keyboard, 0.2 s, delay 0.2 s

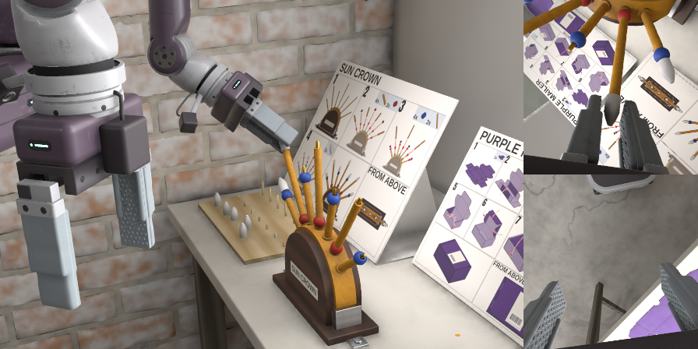R -138 243 503, 0 100 0, 38 0 92, 94. L 19 329 1081, 76 61 -21, -27 59 76, 21. Base. Camera 1317, -2 34 94, 100 5 0

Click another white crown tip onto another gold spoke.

L> z7
